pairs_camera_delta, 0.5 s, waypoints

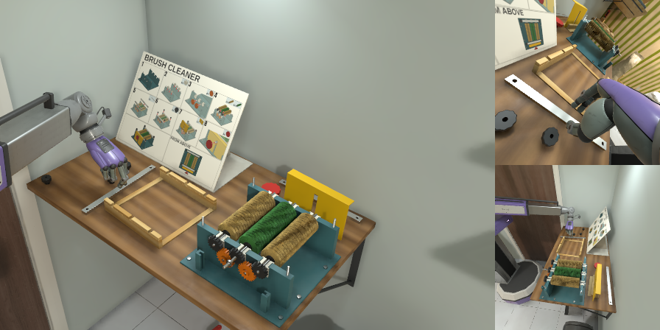R -368 41 1465, -5 81 59, 81 37 -45, 25, tips 15 28 122, 24 68 123, 6 68 123, -8 31 78, -18 32 70. Base. Camera 955, 5 -81 -59

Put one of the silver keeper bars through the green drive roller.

position x=-2 y=+25 z=+17 rotation rx=+0.1 ry=+0.1 rz=+0.3 grip=-1 thumb thumb_x=+0 thumb_y=+1 thumb_z=-1 index index_x=+0 index_y=+0 index_z=+0 middle middle_x=+0 middle_y=+0 middle_z=+0 ring ring_x=+0 ring_y=+0 ring_z=-1 little little_x=+0 little_y=+0 little_z=+1 | base forward=+0 left=+0 turn_left=+0.0
